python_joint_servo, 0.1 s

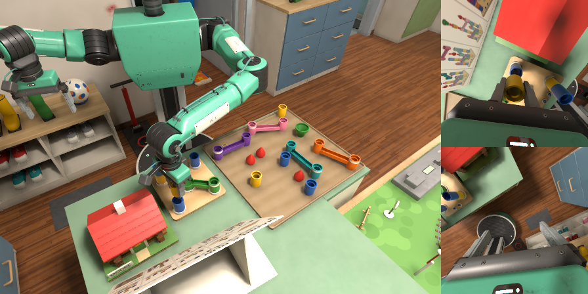R joints 141 66 -119 117 -65 98 -132, 451 -353 1071, 0 0 -100, 0 -100 0, 110. L joints 94 6 -94 63 95 -88 0, 693 -27 894, 0 1 -100, -84 -54 0, 37. Torso joints 528. Base. Camera 1192 1 1561, -68 15 -71, 23 97 -1
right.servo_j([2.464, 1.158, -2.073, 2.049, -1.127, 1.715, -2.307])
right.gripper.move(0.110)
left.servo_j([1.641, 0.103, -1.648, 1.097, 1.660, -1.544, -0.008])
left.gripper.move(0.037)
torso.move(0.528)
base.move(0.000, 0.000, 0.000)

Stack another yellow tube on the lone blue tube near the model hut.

left.servo_j([1.634, 0.094, -1.648, 1.093, 1.654, -1.537, -0.002])
left.gripper.move(0.026)
